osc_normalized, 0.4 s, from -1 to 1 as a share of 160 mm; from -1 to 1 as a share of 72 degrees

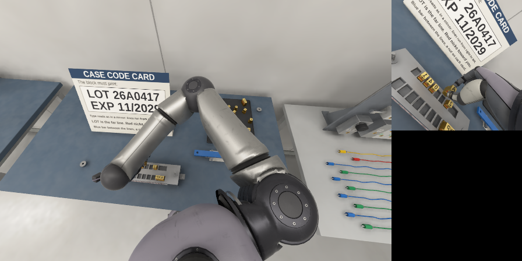R 364 86 92, -1 0 -100, 88 -47 -1, 2, tips 13 29 104, 13 50 105, 6 37 55, -8 35 49. Base. Head -25 59. Camera 112 -28 641, 46 -21 -86, -42 -91 0

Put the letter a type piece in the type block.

[-0.003, 0.018, -0.054, 0.000, 0.001, -0.007, 1.00, 0.000, 0.000, 0.000, 0.000, 0.000, 0.000, 0.000, 0.000, 0.000, 0.000, 0.000, 0.000, 0.000, 0.000, 0.000, 0.000, 0.000]
